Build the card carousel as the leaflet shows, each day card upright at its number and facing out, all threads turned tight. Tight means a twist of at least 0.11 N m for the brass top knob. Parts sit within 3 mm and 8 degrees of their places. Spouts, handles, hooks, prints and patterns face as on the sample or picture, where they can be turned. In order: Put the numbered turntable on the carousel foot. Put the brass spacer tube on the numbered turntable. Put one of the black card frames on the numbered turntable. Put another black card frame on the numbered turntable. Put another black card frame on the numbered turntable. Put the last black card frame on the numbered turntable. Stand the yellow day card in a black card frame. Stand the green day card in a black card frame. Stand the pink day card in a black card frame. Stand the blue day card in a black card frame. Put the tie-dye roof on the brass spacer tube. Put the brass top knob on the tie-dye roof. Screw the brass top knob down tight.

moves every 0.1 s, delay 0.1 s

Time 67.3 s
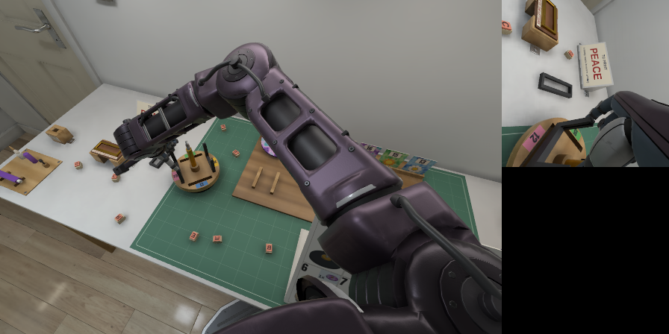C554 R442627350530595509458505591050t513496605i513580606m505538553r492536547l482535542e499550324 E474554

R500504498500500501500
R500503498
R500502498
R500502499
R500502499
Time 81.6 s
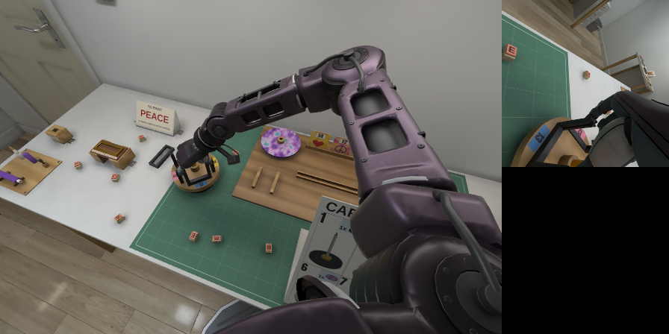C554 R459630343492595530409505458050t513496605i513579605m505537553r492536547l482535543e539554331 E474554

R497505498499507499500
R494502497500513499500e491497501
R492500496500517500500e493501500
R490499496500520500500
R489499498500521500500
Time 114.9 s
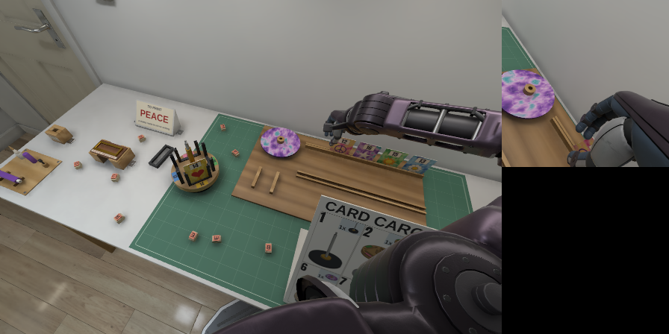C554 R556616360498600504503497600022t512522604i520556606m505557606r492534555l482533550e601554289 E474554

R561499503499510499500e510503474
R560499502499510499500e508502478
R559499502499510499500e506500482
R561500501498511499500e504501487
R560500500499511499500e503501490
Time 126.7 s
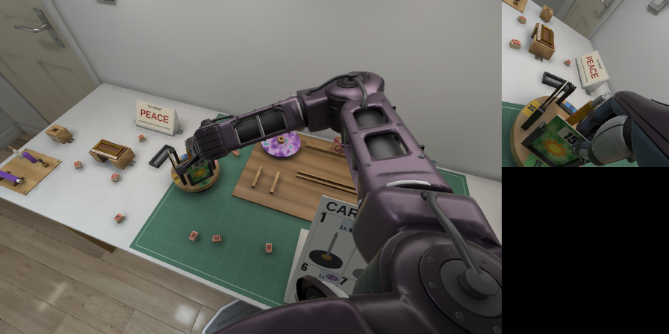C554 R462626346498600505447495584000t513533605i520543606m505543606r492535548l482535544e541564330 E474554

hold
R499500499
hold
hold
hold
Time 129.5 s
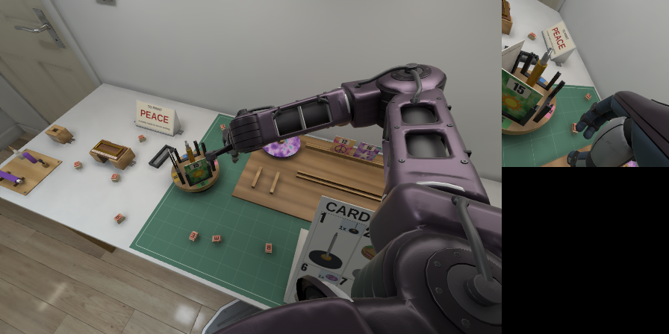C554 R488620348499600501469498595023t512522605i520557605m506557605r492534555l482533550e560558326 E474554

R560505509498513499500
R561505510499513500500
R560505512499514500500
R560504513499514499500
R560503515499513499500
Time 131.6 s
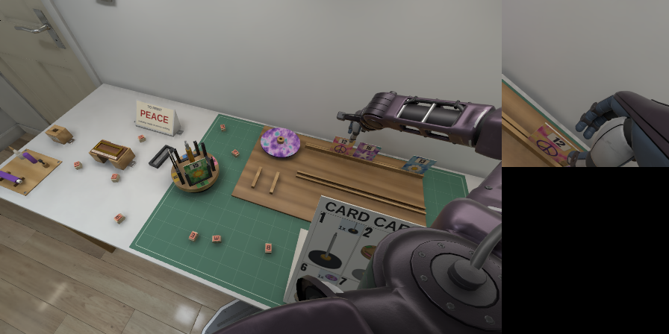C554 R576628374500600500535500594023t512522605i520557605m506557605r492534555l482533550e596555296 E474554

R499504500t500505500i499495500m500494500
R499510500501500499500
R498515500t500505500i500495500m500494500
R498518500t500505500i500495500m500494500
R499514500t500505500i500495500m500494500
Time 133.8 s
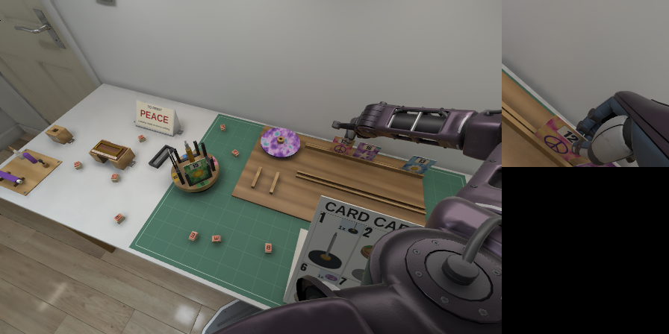C554 R576635374501600501535499594000t513533605i520544605m505543606r492534549l482534544e594558299 E474554

hold
R499498499
R499490499
R499482499
R495478498500498500500
R489481496501496500500
R475486493503490501500
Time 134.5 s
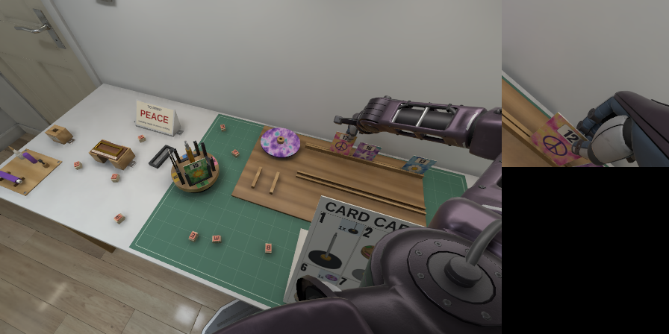C554 R575630374501600501534499594000t513533605i520544605m505543606r491535549l482534544e595556297 E474554

R463490489505485501500
R455492487506481501500
R453491487506480501500t500507497r500501499
R453491488505479501500
R454491489505479501500
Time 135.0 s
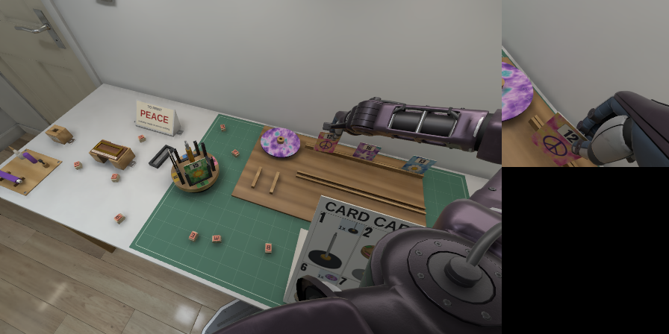C554 R558625370498600508510492599000t513534604i520544605m505543606r491535549l482534544e597555295 E474554

R454492489505478501500
R455492490504479501500
R457492491504479501500
R458492492504479501500
R460492492503478501500
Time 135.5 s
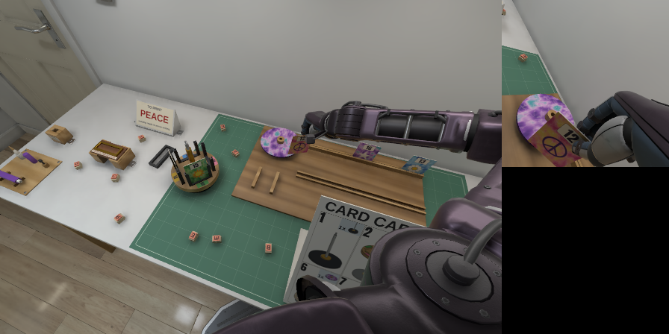C554 R535620365492599515471483594000t513534604i520544605m505543605r491535548l482534544e595556299 E474554

R461492493503478500500
R462492495503479500500
R463493496502479500500e488498516
R464493497501479500500
R465492497502478499500
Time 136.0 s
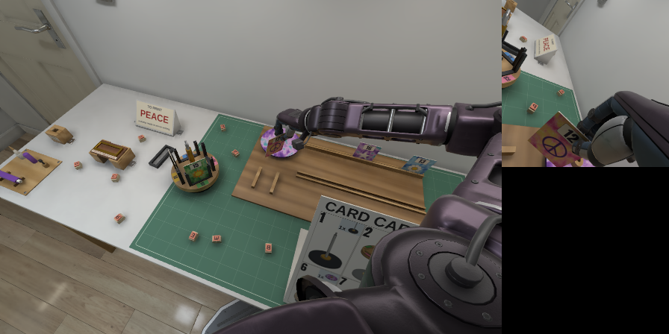C554 R518617362487598516442480579000t513534604i520544605m505543605r491535548l482534544e591557303 E474554

R467493497501479499500
R468493498501478499500
R470493500500479499500
R471494500500479498500
R471494501500479497500
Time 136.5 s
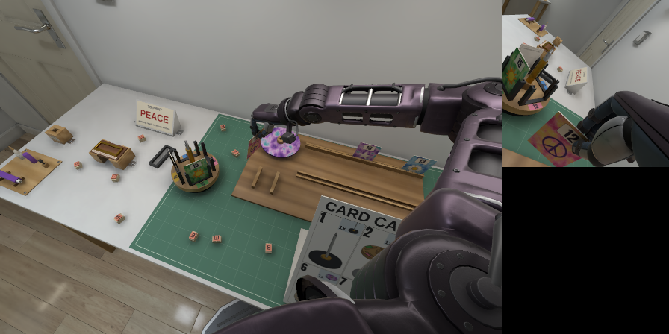C554 R502613361484598512418480553000t513534604i520544605m505543605r491535548l482534544e583555312 E474554

R472494501500478497500
R472493501500478498500
R472494501500478498500
R472493501500478498500
R472493501500478498500t499506498
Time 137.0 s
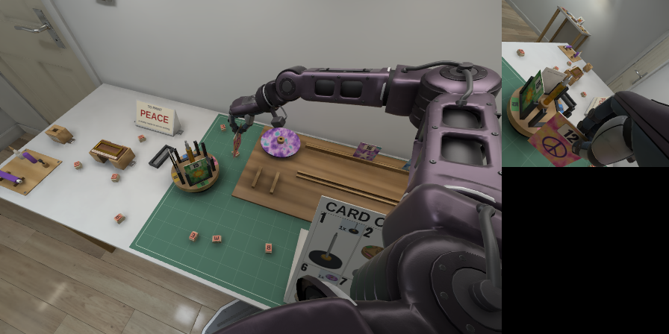C554 R488611362485599506403484520000t513534604i520544605m505543605r491535548l482534544e570555321 E474554

R473493501500479498500
R473494501500479498500
R473494501500479497500
R472494501500478497500
R472493502500479497500
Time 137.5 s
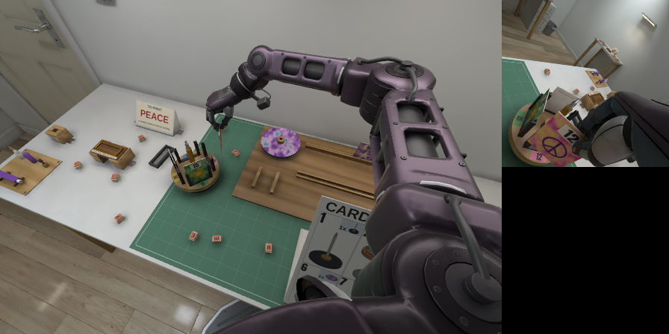C554 R475608363487599500402487484000t512533604i520544605m505543605r491535548l482534544e553558328 E474554

R473494501500479497500e448497508
R477495500500482498500
R482497500501487498500
R491505500501493499500
R497512499
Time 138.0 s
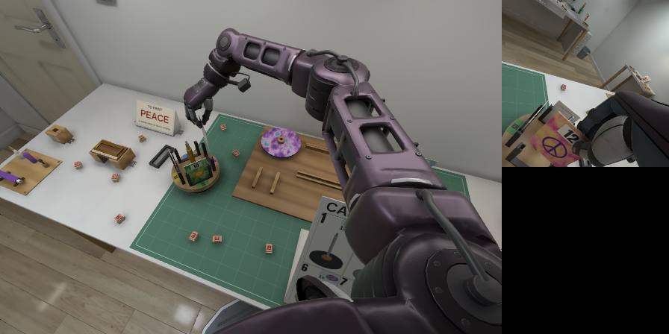C554 R464606364492600496412491454000t512533604i520544605m505543605r491535548l482534544e531558331 E474554

R500511499
R500504499500500500500
hold
hold
hold
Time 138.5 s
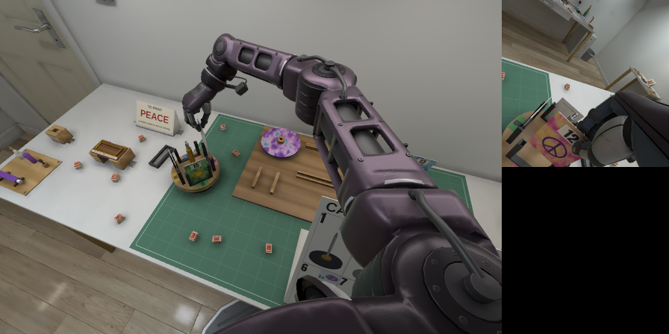C554 R463609364492600496413491451000t512533604i520544605m505543605r491535548l482534544e528560331 E474554

hold
R500500498
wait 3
R500500499500499500500
R500500498500498500500
R499501498499497500500
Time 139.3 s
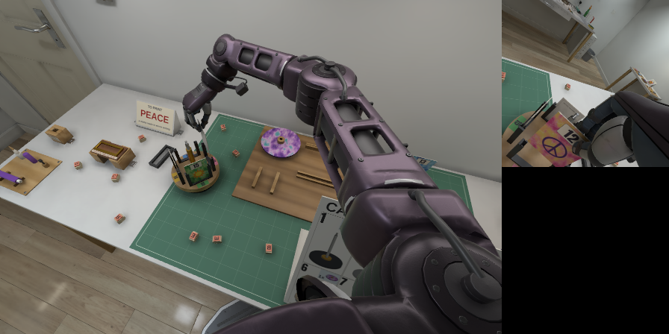C554 R463609364492600496413491451000t512533604i520544605m505543605r491535548l482534544e528560331 E474554

R499501498499496500500
R499501498500496500500
R499501498500497500500
R500501498500498500500
R500501499
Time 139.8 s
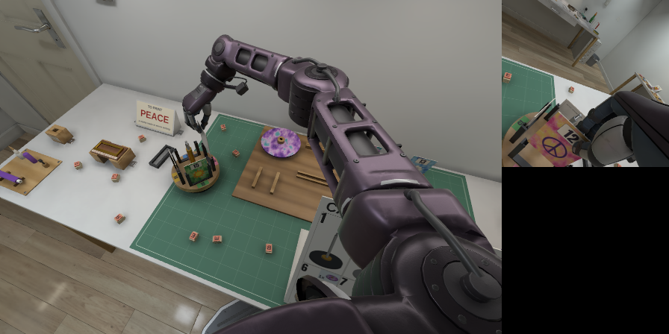C554 R463610364493600494416491446000t512533604i520544605m505543605r491535548l482534544e526561330 E474554

hold
R499501499
R499503498
R499505498
R500505499
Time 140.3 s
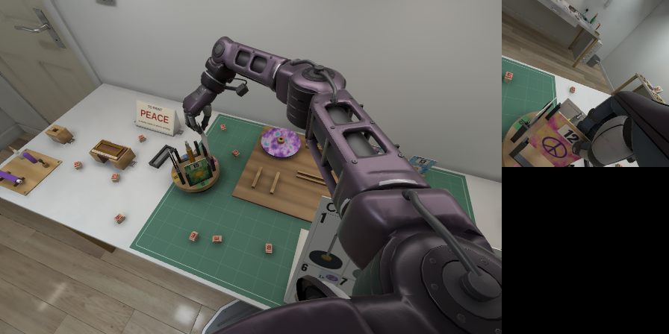C554 R463612364493600494417491446000t512533604i520544605m505543605r491535548l482534544e525561330 E474554

R500505499
hold
R499502498
hold
hold
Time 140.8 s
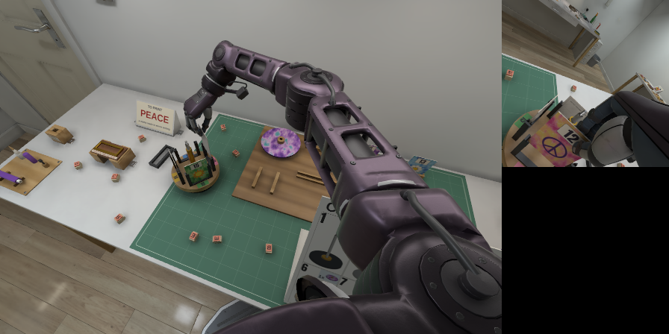C554 R463614364493600494417491446000t512533604i520544605m505543605r491535548l482534544e524562330 E474554

hold
R500506499
R500515499
R500524499
R499527498
R500524498500502499500
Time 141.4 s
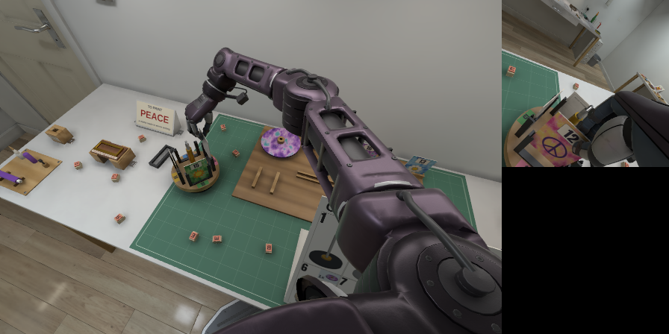C554 R463619364492600494417491446000t512533604i520544605m505543605r491535548l482534544e522565329 E474554

R501517497500505499500
R503508495501511500500e527501503
R505502493501517500500e541496504
R506499491500520500500t501507498i499498499e543494502
R505499490500520500500e538493500
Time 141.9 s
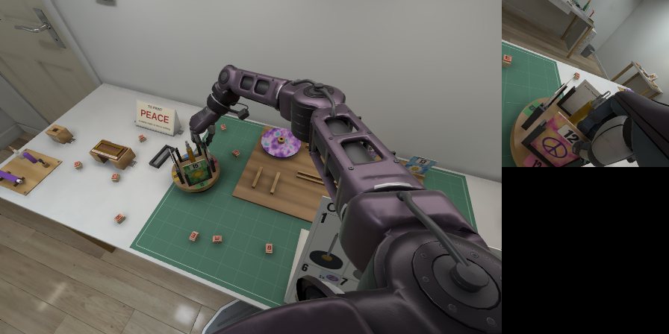C554 R464626363493600496410492457000t512533604i520544605m505543605r491535548l482534544e530568329 E474554

R503499490500520500500
R503499490500520500500
R502499490500520501500
R502500490500520501500
R501499490500520500500
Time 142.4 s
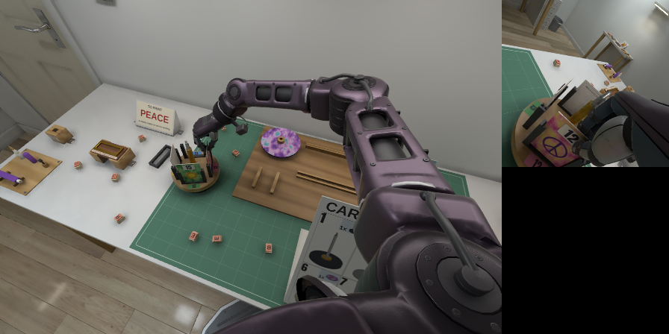C554 R466626359492600499401492490000t512534604i520544605m505543605r491535548l482534544e545564329 E474554

R500500490500520500500
R500500490500520500500
R500500489500520500500
R499500487499520500500
R497500488499520500500
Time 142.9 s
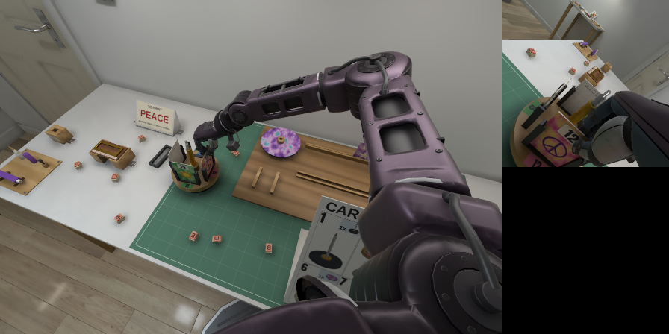C554 R467626355492600502403491524000t512534604i520544605m505543605r491535548l482534544e548554329 E474554

R497500490500521500500
R497499492501521500500
R496499492501521500500
R495499492500521500500
R494500491500520500500
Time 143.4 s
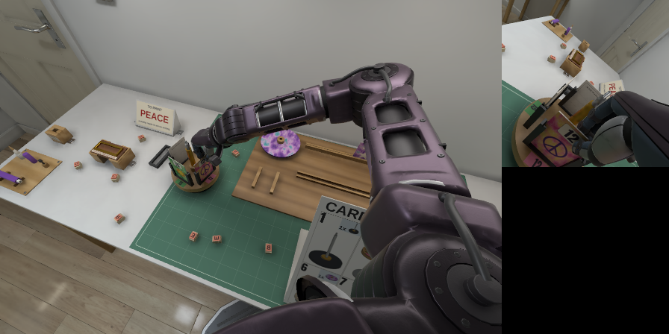C554 R465626350493600505417491555000t512534604i520544605m505543605r491535548l482534544e550560328 E474554

R495500491500520500500
R495500492500520500500
R494499492501519500500e484506502
R494499494501515500500e485503502
R495499495500510500500e488499502
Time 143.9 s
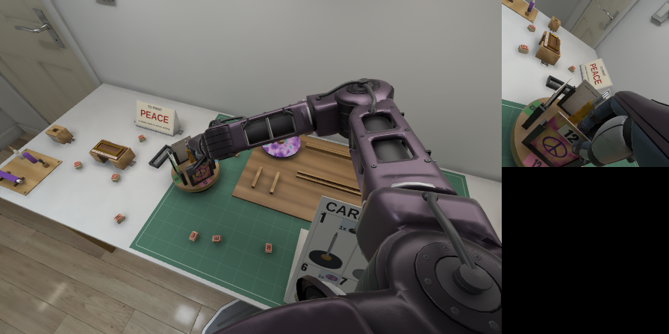C554 R463626347494600507440491579000t512534604i520544605m505543605r491535548l482534544e545566329 E474554

R498500497500506500500e494499501
hold
R500500499
hold
hold
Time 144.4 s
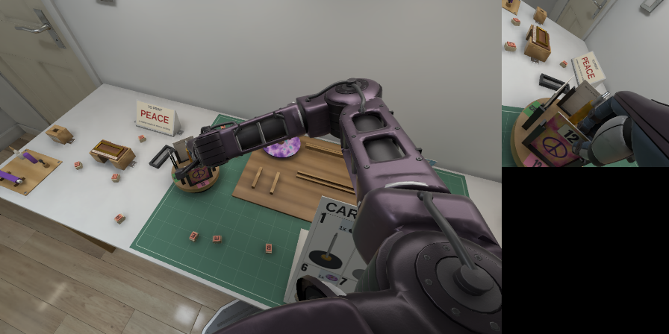C554 R462627346495600508448491585000t512534604i520544605m505543605r491535548l482534544e542566329 E474554

hold
Rt500505498i500499499m500497498
Rt500502500i500499500m500499500
Rt500499500i500501500m500501500
Rt500497500i500503500m500503500
Rt500495500i500505500m500505500
Rt500488500i500511501m500513500r500499503l500499502
Rt500491500i500509500m500511500l501498503
Ri500506500l500499504
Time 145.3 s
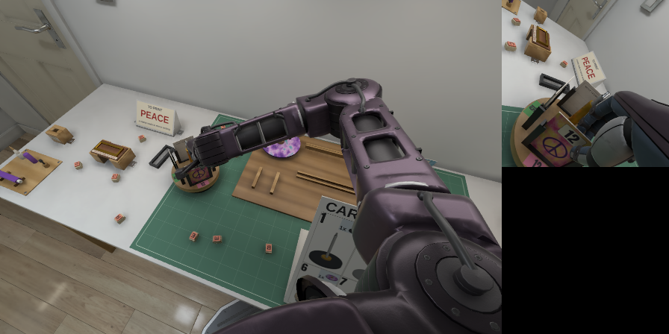C554 R462627346495600508448491585015t512525605i520553606m505552606r492535549l482534545e542566329 E474554

Rr500500502
Rl500500502
Rr500500502
Rl500500501
R499498499r500500502l500500502
R499491499
R500481499r500500502
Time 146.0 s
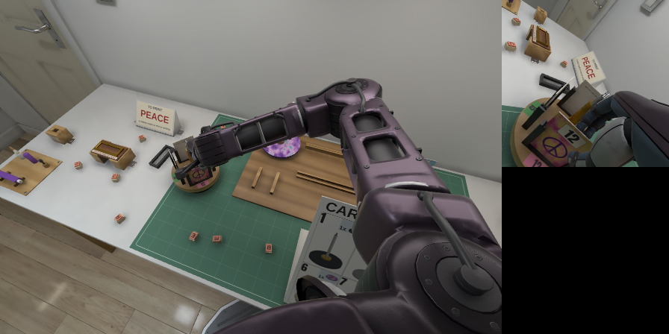C554 R462626346495600508448491585022t512522604i520556605m505557606r492534553l482533549e542566329 E474554

R506468500500501500500
R513460502499502500500r500499501e516474501
R530464506498505499500
R545475509498507499500
R555484511498509499500
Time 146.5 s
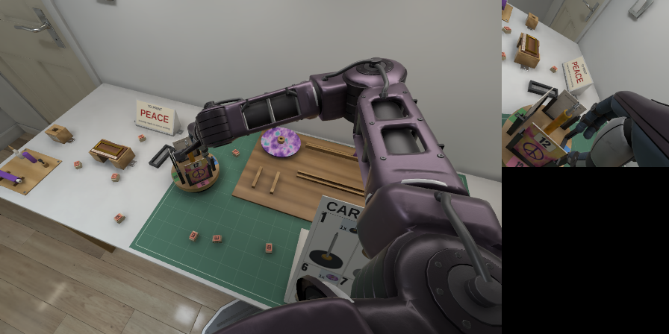C554 R468612347495600507450492586023t512522604i520556605m505557606r492534556l482533550e549556329 E474554

R558488511497509499500
R559490510497509499500e550491477
R559491509497509499500e547491474
R558492509498510499500e546493471
R559493509498510499500
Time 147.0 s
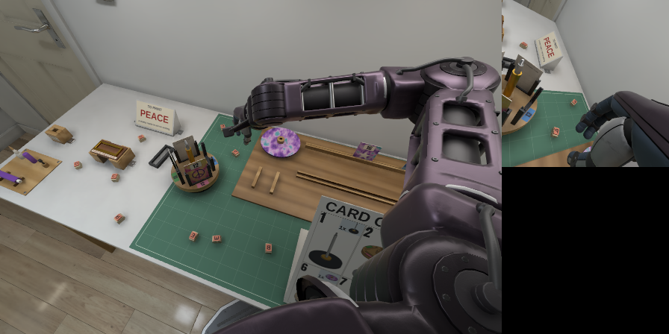C554 R496606352497600503464496593023t512522604i520556605m505557606r492533556l482533550e573553320 E474554

R559493508498510499500
R559494507498509499500
R560495506499509499500
R560496505499510499500
R559496504499510499500
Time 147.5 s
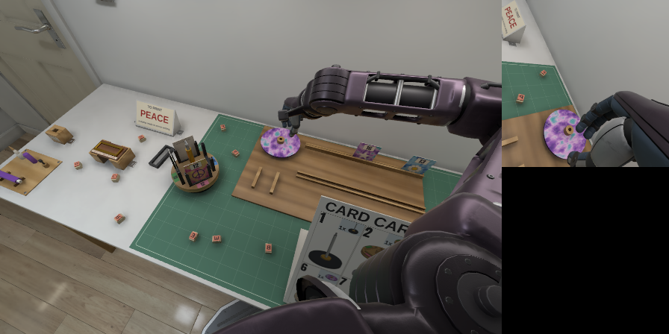C554 R526603357498600500480500598023t512522604i520556605m505557606r492533556l482533550e592552303 E474554

R560497504499510499500
R560498503499509499500
R560499502499509499500e515502467
R560500501499509499500e512504468
R561500500499510499500e511505471
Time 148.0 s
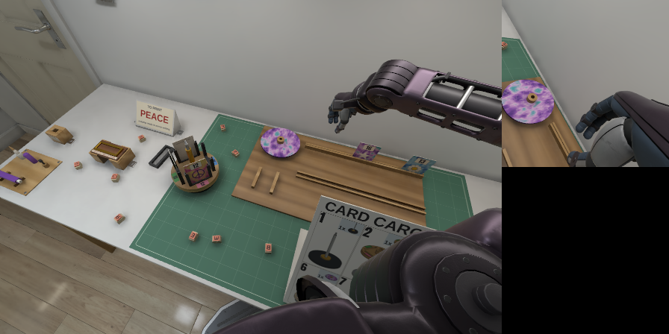C554 R555602359499600499496501600023t512522604i520556605m505557606r492533556l482533550e602552286 E474554

R560500500500510499500
R560502499500510499500
R560503498500509499500
R559504496500509499500
R560504495501509499500e503504485
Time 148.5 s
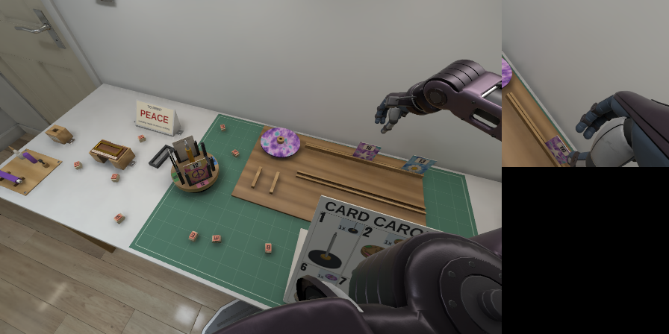C554 R585603359499600498512502599023t512522604i520556605m505557606r492533556l482533550e607553273 E474554

R560505495501509499500
R558506495501509499500
R558509493501509499500
R554519493501509499500
R547530494501507499500
